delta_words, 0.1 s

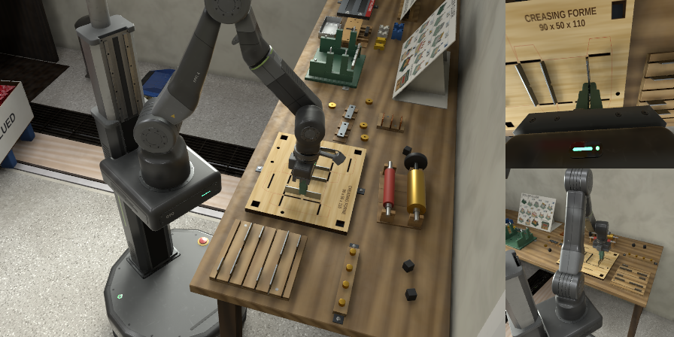R 143 995 993, 0 100 0, -31 0 -95, 2. Base. Camera 1039, 0 68 73, 100 0 0

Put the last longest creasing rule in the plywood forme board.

R down 2 away 1 tipaway 0 close 2 B500500500
